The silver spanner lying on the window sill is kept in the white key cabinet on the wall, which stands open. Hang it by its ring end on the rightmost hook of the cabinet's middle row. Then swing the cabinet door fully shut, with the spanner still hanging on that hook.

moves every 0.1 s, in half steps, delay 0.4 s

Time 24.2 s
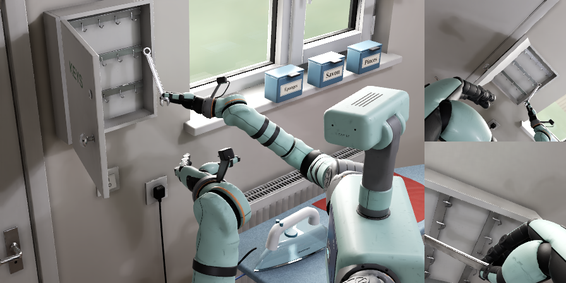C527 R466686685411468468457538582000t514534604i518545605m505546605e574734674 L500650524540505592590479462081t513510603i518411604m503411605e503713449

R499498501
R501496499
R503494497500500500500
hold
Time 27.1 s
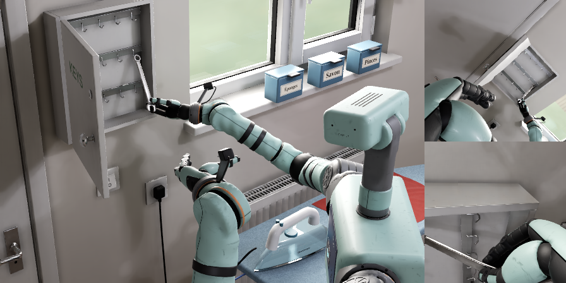C527 R457694692417451472445561557003t513532604i517547605m505548605e567736672 L500650524540505592590479462081t513510603i518411604m503411605e503713449

Rm499501500
Rt500494500i500505500m499504500
Rt500494500i500506500m499505500
hold
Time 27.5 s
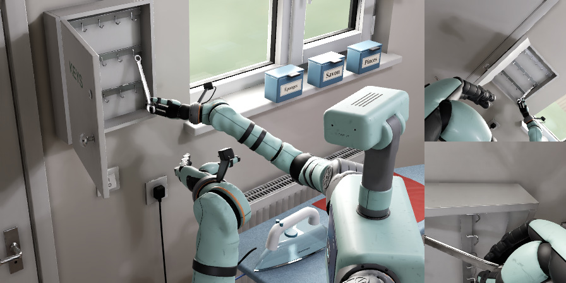C527 R457694692417451472445561557012t513528604i517552605m505553605e567736672 L500650524540505592590479462081t513510603i518411604m503411605e503713449

R504494499
hold
R503496497
Rt500494500i500505500m500505500
R503496497t500492500i500507500m500508500
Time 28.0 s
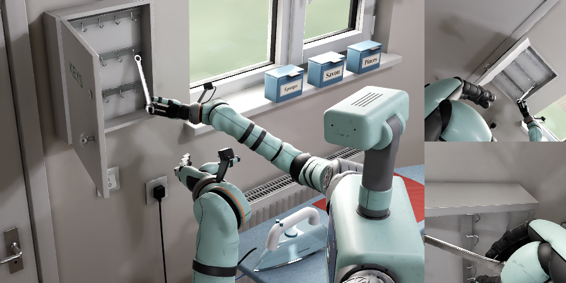C527 R457694692417451472445561557023t513522604i518557605m503558605e567736672 L500650524540505592590479462081t513510603i518411604m503411605e503713449

R504496499t500495500i500505500m500505500
Rt500492500i500507500m500507500
R504496499t500496500i500503500m500503500
R504496499t500491500i500508500m500508500
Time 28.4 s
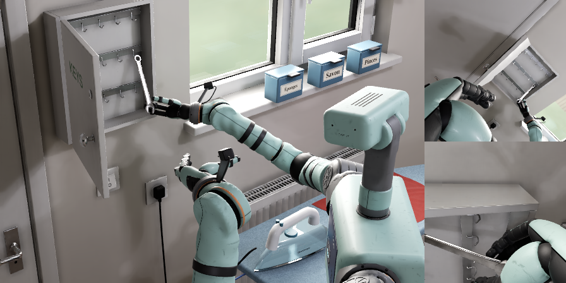C527 R457693693417451472445561557026t513521604i518559605m503560606e567736672 L500650524540505592590479462081t513510603i518411604m503411605e503713449

R506496497t500497500i500503500m500503500
R506496497t500493500i500508500m500507500
R504496499t500489500i500511500m500510500
Rt500485500i500516500m500515500
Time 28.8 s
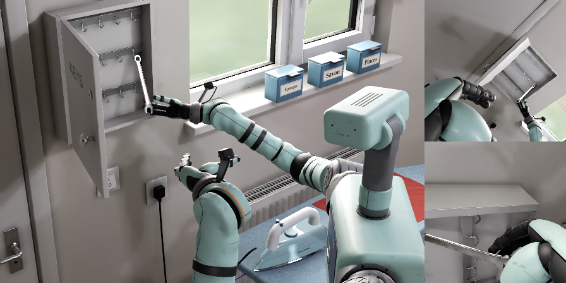C527 R457693693417451472445561557042t513512604i518567605m503568606e568736672 L500650524540505592590479462081t513510603i518411604m503411605e503713449

Rt500486499i500510500m500513499
Ri500507499
hold
Rm501500500
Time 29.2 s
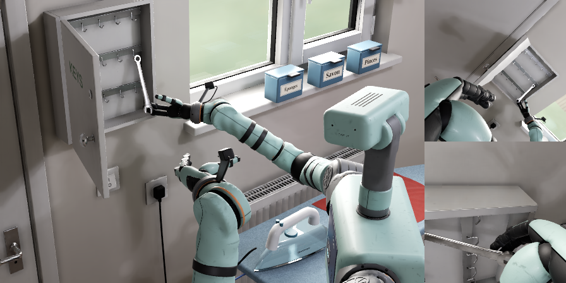C527 R458693693417451472445561557062t513503605i518577606m503578606e568736672 L500650524540505592590479462081t513510603i518411604m503411605e503713449

Rt500498499i500503499m500501500
hold
hold
Rt500499500
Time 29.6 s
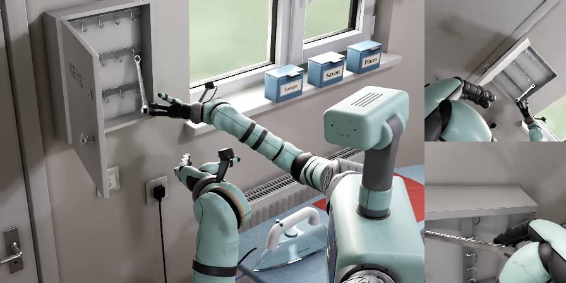C527 R458693693417451472445561557080t513491604i518587605m503588605e568736672 L500650524540505592590479462081t513510603i518411604m503411605e503713449

hold
hold
hold
hold
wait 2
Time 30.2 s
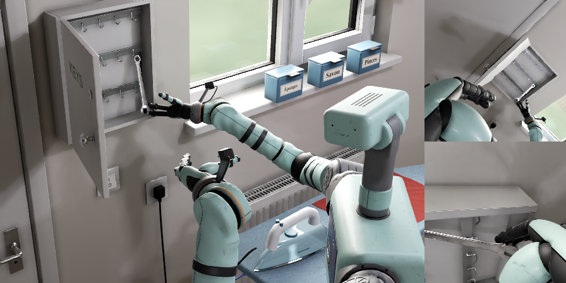C527 R458693693417451472445561557080t513489603i518589604m503589605e568736672 L500650524540505592590479462081t513510603i518411604m503411605e503713449

R504500496
R507508493
R509514492
R509518489
R510522488
R512524486
R512524486
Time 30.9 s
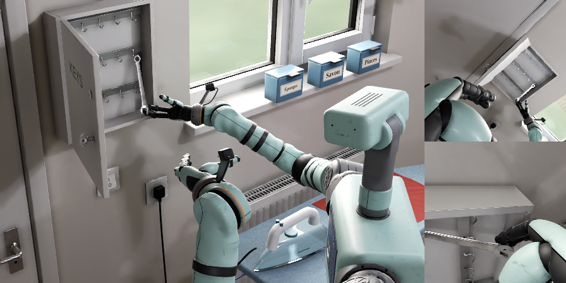C527 R458695693417452472445561557080t513489603i518589604m503589605e569737672 L500650524540505592590479462081t513510603i518411604m503411605e503713449

R510524488
R507516490
R504506493
hold
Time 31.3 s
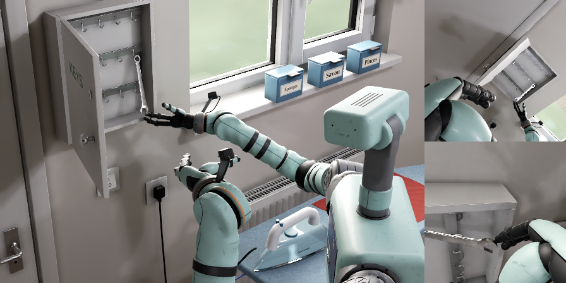C527 R460701691417451472445561557080t513489603i518589604m503589605e571741670 L500650524540505592590479462081t513510603i518411604m503411605e503713449

hold
R513500485
R521508469504500499500t500501500i500499500m500499500
R516512452511498495500
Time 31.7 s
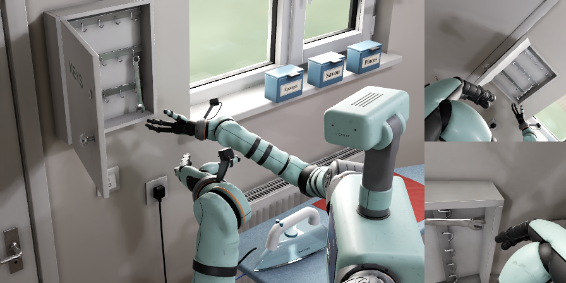C527 R461705689417451472445561557080t513489603i518589604m503589605e573744669 L500650524540505592590479462081t513510603i518411604m503411605e503713449

R506512439520496492500t500503501i500498501m500497500
R488508437533496488500
R468504437543494484500t500504501i500496501m500497500
R458502438549494482500t500506501i500496501m500499500
